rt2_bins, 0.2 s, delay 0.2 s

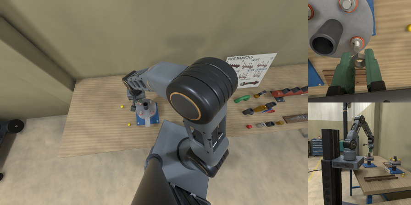R 226 388 1016, -1 0 -100, -49 87 0, 18. Base. Head 22 65. Camera -4 189 1589, 39 16 -91, 37 -93 0

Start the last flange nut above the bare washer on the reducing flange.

0 129 127 125 128 128 128 254 128 128 128 128 128
